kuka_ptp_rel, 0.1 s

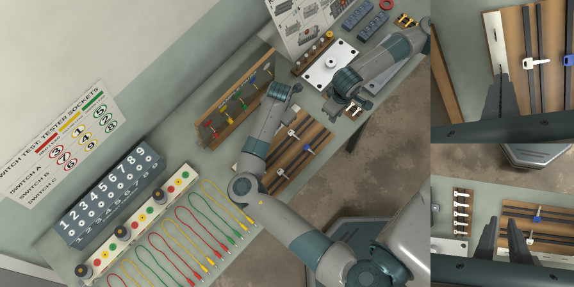R joints 73 42 -75 126 -98 100 82, 482 -180 146, 0 0 -100, 1 100 0, 20. L joints 71 5 -82 75 70 -91 -22, 633 -58 41, 0 0 -100, -100 0 0, 1. Torso joints 748. Base. Camera 185 508 1813, 30 -19 -94, -71 -70 -8

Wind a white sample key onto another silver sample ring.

L: PTP_REL {A1 1.29, A2 0.61, A3 0.98, A4 1.66, A5 1.16, A6 -1.70, A7 0.79}
L: GRIP(0.1)
